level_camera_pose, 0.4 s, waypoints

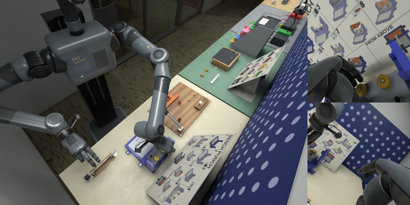R -266 735 223, 37 87 -33, 65 -50 -58, 96, tips 17 -13 122, 29 106 123, 6 107 125, -13 40 67. L 84 810 285, 7 98 18, -93 0 37, 33, tips 17 -22 124, 26 -72 125, 6 -72 124, -13 -40 67. Base. Camera 874, 3 80 59, 100 -4 0
R433684306537587467565450442096t500500500i500500500m500500500r500500500 L521703321507598518407500537033t500500500i500500500m500500500r500500500 B500500500

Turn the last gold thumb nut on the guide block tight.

L521703321506598518406500534029t500496500i500503500m500502500
